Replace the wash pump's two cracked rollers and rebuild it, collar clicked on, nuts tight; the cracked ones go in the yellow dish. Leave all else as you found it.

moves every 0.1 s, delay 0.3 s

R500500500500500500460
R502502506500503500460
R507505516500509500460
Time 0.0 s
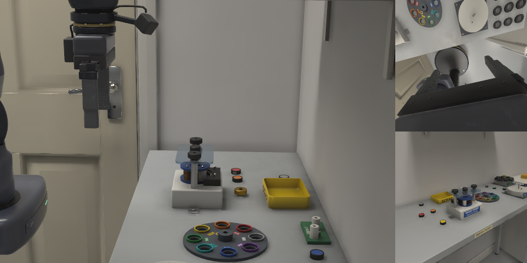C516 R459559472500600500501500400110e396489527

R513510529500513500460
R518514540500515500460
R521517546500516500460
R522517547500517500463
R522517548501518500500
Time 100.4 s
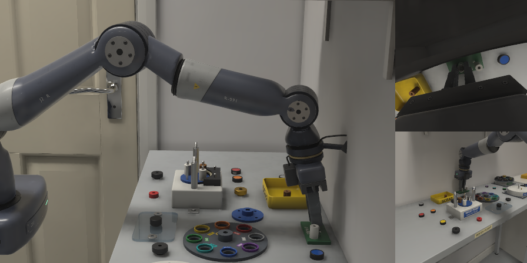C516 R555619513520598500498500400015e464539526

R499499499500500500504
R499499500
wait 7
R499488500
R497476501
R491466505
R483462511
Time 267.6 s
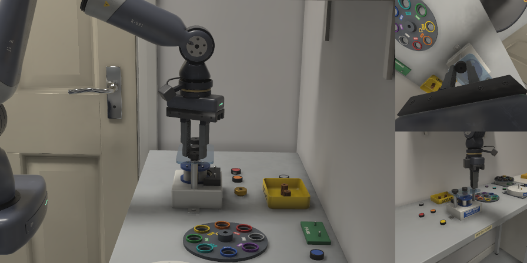C516 R496597544500600500413500550027e423497541

hold
hold
R499499499500499500510
hold
hold
hold
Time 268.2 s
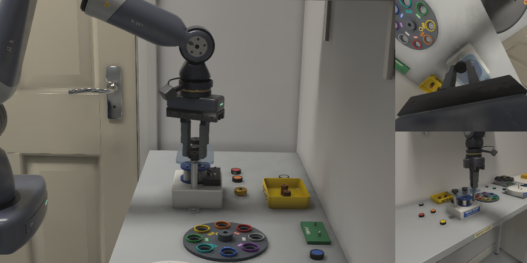C516 R496597544500600500408500539029e423497541

hold
R500492500500499500500
R500483500500497500500
R497475500500493500500
R494471499500488500500
R489472499500485500500
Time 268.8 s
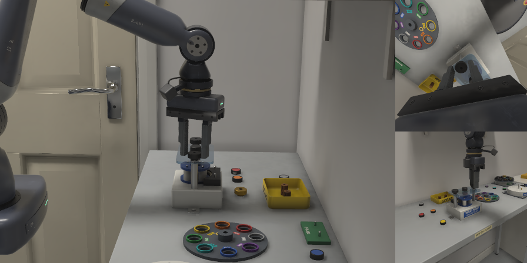C516 R496594544500600500407500538036e422496541

R484474499501484500500
R478477499501483500500
R475482499500484500500
R476487499500484500500
R480492499500485500500
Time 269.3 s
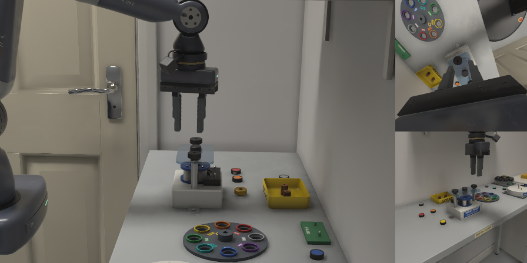C516 R490580543500600500401500514036e410492540

R488496499500490500500
hold
R499500500500499501500
hold
hold
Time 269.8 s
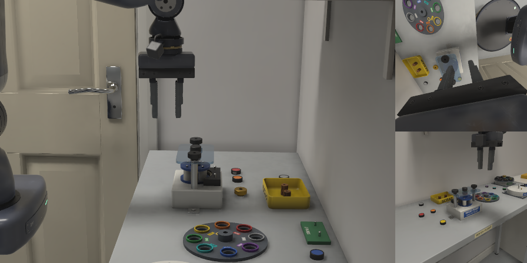C516 R481575543501600500401501490036e401489540

R500499499
hold
hold
hold
hold
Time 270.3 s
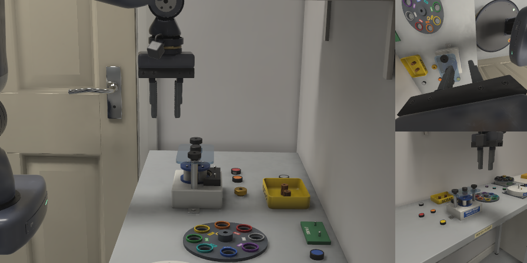C516 R481575543500600500401500489036e402489540

hold
hold
hold
hold
hold
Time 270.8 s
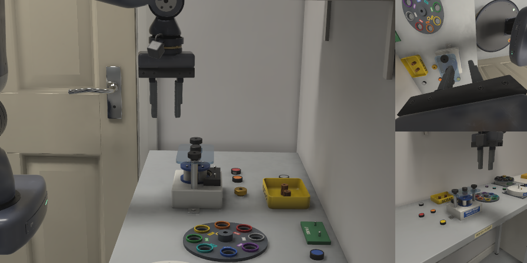C516 R481575543500600500401500489036e402489540

done
